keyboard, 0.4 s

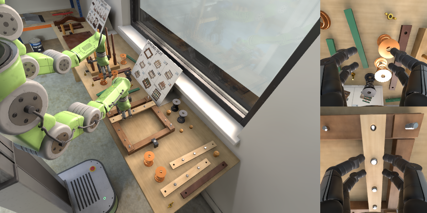R -144 868 674, 0 100 0, -56 0 83, 34, tips 19 -24 146, 18 26 146, -18 26 146, -18 -24 146. L -315 798 976, 0 100 0, -55 0 83, 66, tips 18 41 147, 18 -41 147, -18 -41 147, -18 41 147. Base. Camera 911, 7 75 66, 100 -9 0

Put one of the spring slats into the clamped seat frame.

R> d2 r12 s2 z6 thumb 0 -13 3 index 0 17 5 middle 0 16 4 ring 0 -16 5
